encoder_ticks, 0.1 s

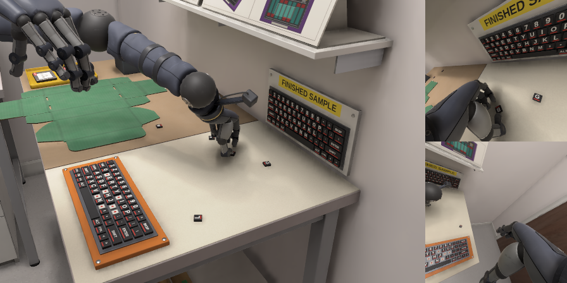R joints 110 13 -81 96 -106 96 -99, 516 35 313, 0 0 -100, 100 0 0, 96, tips 15 -12 123, 21 106 124, 4 106 125, -13 107 122, -28 104 102. L joints 79 39 -94 61 51 -86 121, 663 422 9, 14 0 -99, -1 -100 0, 15, tips 17 -26 107, 17 -68 108, 6 -43 74, -10 -40 66, -22 -39 59. Torso joints 680. Base. Camera 891 -382 485, -29 83 -47, 95 32 0
3299,2201,1124,3145,842,3144,920,96,15,-12,123,21,106,124,4,106,125,-13,107,122,-28,104,102,2944,2488,975,2740,2625,1072,3428,15,17,-26,107,17,-68,108,6,-43,74,-10,-40,66,-22,-39,59,680,0,0,2048

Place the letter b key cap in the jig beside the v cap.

3299,2201,1124,3146,842,3144,920,96,15,-12,123,21,106,124,4,106,125,-13,107,122,-28,104,102,2932,2483,973,2728,2621,1086,3419,8,17,-30,107,17,-63,108,6,-44,74,-10,-41,66,-21,-39,59,680,0,0,2048
